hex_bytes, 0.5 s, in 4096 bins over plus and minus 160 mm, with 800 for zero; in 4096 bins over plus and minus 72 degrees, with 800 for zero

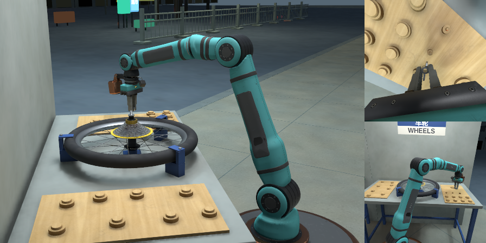R -236 524 1992, 0 100 0, -55 1 -83, 17. Camera 601, 0 28 96, 100 0 0

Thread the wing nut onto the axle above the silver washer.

A21B6F6A47FB7FE3ECEB5
